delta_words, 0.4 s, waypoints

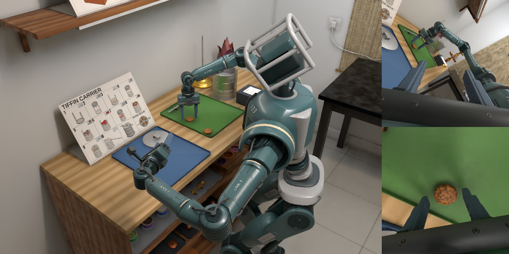R -35 1018 1568, 2 99 -14, 99 0 16, 59. L -122 804 1066, 28 0 96, 67 -71 -20, 68. Base. Camera 1050, -1 57 82, 100 3 0

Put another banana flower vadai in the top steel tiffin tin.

R down 13 tipaway 0 close 20 L right 0 tipleft 1 B500500500
